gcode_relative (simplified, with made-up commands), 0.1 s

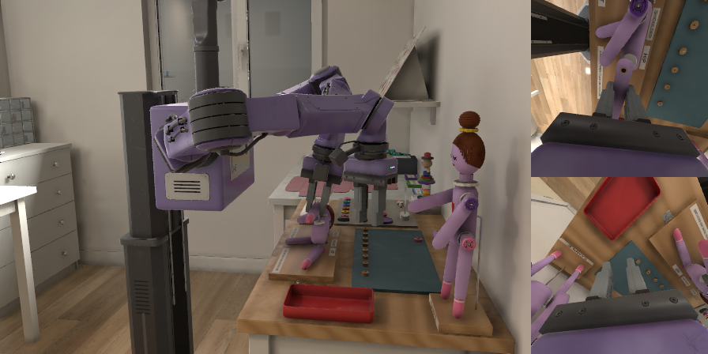R 458 -240 168, 0 0 -100, -84 54 0, 27. L 332 -70 140, -18 2 -98, 98 -5 -18, 22. Base. Camera 451 -1228 438, -20 96 -19, 98 20 -2

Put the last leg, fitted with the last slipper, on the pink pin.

T2 G91 G1 X0.2 Y-0.4 Z-2.2 A0.0 B0.0 C0.0 S0.2
